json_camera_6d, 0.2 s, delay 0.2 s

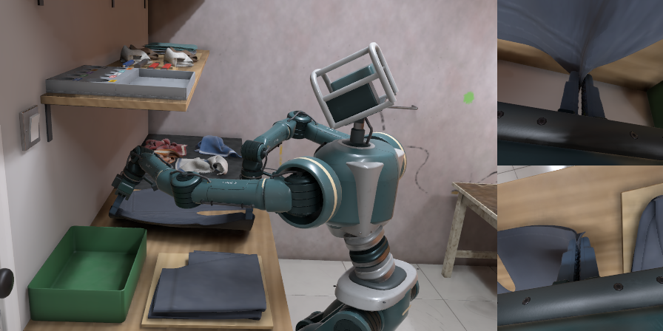R 1 155 1487, -7 95 30, 8 30 -95, 4. L -443 145 1554, -51 83 23, 7 31 -95, 6. Base. Camera 1516, 6 -95 -31
{"right": {"position": [0.001, 0.155, 1.487], "rotation": [0.995, 0.040, 0.096, 0.079, 0.304, -0.949], "gripper": 0.004}, "left": {"position": [-0.443, 0.145, 1.554], "rotation": [0.858, 0.465, 0.218, 0.073, 0.310, -0.948], "gripper": 0.006}, "base": [0.000, 0.000, 0.000]}

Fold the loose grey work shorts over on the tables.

{"right": {"position": [0.000, 0.108, 1.505], "rotation": [0.995, 0.036, 0.096, 0.084, 0.241, -0.967], "gripper": 0.005}, "left": {"position": [-0.444, 0.118, 1.566], "rotation": [0.842, 0.492, 0.224, 0.073, 0.307, -0.949], "gripper": 0.007}, "base": [0.000, 0.000, 0.000]}
